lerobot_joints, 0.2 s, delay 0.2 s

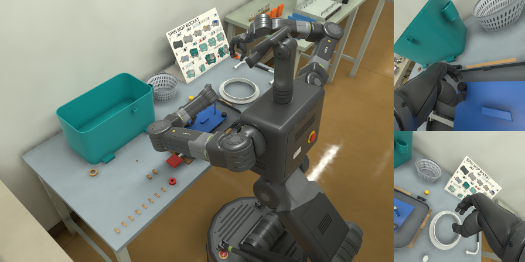R joints 138 77 -111 124 -102 77 -127, 451 -331 984, 0 0 -100, 100 -10 0, 30, tips 14 24 124, 24 70 126, 6 69 125, -10 40 66, -21 39 60. L joints 80 10 -90 98 38 -106 114, 487 -3 756, 0 0 -100, -87 -50 0, 35, tips 16 -26 123, 24 -76 125, 6 -76 126, -10 -40 66, -21 -39 59. Torso joints 194. Base. Camera -299 823 1848, 46 -53 -71, -75 -66 0
{"right_j1.pos": 138.3, "right_j2.pos": 76.8, "right_j3.pos": -110.8, "right_j4.pos": 123.7, "right_j5.pos": -101.7, "right_j6.pos": 77.4, "right_j7.pos": -126.8, "right_grip.pos": 31, "right_thumb_x.pos": 14.5, "right_thumb_y.pos": 24.4, "right_thumb_z.pos": 124.0, "right_index_x.pos": 23.5, "right_index_y.pos": 69.5, "right_index_z.pos": 125.5, "right_middle_x.pos": 6.1, "right_middle_y.pos": 69.2, "right_middle_z.pos": 125.3, "right_ring_x.pos": -9.6, "right_ring_y.pos": 40.3, "right_ring_z.pos": 65.9, "right_little_x.pos": -21.3, "right_little_y.pos": 38.8, "right_little_z.pos": 59.8, "left_j1.pos": 79.9, "left_j2.pos": 10.1, "left_j3.pos": -90.3, "left_j4.pos": 98.4, "left_j5.pos": 38.0, "left_j6.pos": -105.9, "left_j7.pos": 113.7, "left_grip.pos": 36, "left_thumb_x.pos": 15.8, "left_thumb_y.pos": -26.3, "left_thumb_z.pos": 122.8, "left_index_x.pos": 23.7, "left_index_y.pos": -76.3, "left_index_z.pos": 125.3, "left_middle_x.pos": 5.9, "left_middle_y.pos": -76.1, "left_middle_z.pos": 125.6, "left_ring_x.pos": -9.6, "left_ring_y.pos": -40.5, "left_ring_z.pos": 65.9, "left_little_x.pos": -21.0, "left_little_y.pos": -38.7, "left_little_z.pos": 59.2, "t1.pos": 194.1, "forward.pos": 0.0, "left.pos": 0.0, "turn_left.pos": 0.0}

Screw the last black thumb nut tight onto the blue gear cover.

{"right_j1.pos": 138.3, "right_j2.pos": 76.8, "right_j3.pos": -110.8, "right_j4.pos": 123.7, "right_j5.pos": -101.7, "right_j6.pos": 77.4, "right_j7.pos": -126.8, "right_grip.pos": 31, "right_thumb_x.pos": 14.7, "right_thumb_y.pos": 24.6, "right_thumb_z.pos": 123.9, "right_index_x.pos": 24.0, "right_index_y.pos": 70.2, "right_index_z.pos": 125.6, "right_middle_x.pos": 6.0, "right_middle_y.pos": 69.1, "right_middle_z.pos": 125.1, "right_ring_x.pos": -9.6, "right_ring_y.pos": 40.3, "right_ring_z.pos": 65.9, "right_little_x.pos": -21.0, "right_little_y.pos": 39.2, "right_little_z.pos": 59.5, "left_j1.pos": 79.9, "left_j2.pos": 10.1, "left_j3.pos": -90.3, "left_j4.pos": 98.4, "left_j5.pos": 38.0, "left_j6.pos": -105.9, "left_j7.pos": 113.7, "left_grip.pos": 45, "left_thumb_x.pos": 15.1, "left_thumb_y.pos": -18.1, "left_thumb_z.pos": 124.3, "left_index_x.pos": 23.7, "left_index_y.pos": -76.8, "left_index_z.pos": 125.4, "left_middle_x.pos": 5.9, "left_middle_y.pos": -76.9, "left_middle_z.pos": 125.5, "left_ring_x.pos": -9.6, "left_ring_y.pos": -40.5, "left_ring_z.pos": 66.1, "left_little_x.pos": -20.9, "left_little_y.pos": -38.8, "left_little_z.pos": 58.8, "t1.pos": 194.1, "forward.pos": 0.1, "left.pos": -0.1, "turn_left.pos": 0.0}
